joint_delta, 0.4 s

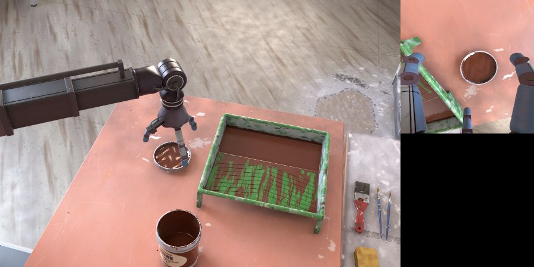R joints -35 142 134 -3 -90 -90, 645 400 840, 3 -4 -100, -58 82 -5, 142, tips 0 -90 142, 78 45 142, -78 44 142. Torso joints 605. Camera 953 -511 1831, -17 69 -70, 97 26 2

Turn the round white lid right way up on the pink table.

Rt500500500i500500500m500500500 T452
